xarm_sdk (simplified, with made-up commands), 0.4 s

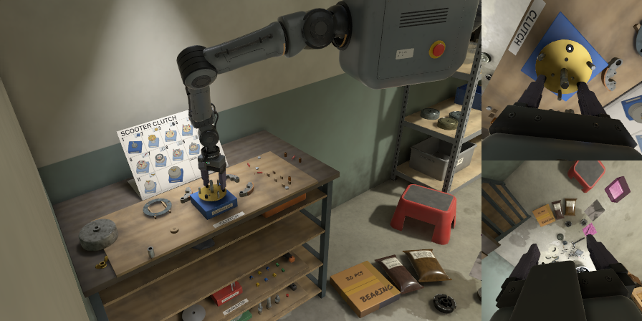R 453 -486 361, 0 0 -100, 0 -100 0, 94. L 229 556 99, 0 -1 -100, 63 78 0, 65. Base. Camera -985 657 899, 85 -15 -50, -21 -98 -7
right.set_servo_cartesian([453.4, -485.5, 360.8, -180.0, 0.0, 0.0])
right.set_gripper_position(850)
left.set_servo_cartesian([228.9, 556.0, 99.2, -179.7, 0.2, 141.2])
left.set_gripper_position(587)
base.move(0.0, 0.0, 0.0)

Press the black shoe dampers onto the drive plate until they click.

right.set_servo_cartesian([453.5, -485.6, 360.8, -180.0, 0.0, 0.0])
left.set_servo_cartesian([226.3, 563.6, 104.2, -180.1, 0.0, 130.4])
left.set_gripper_position(591)
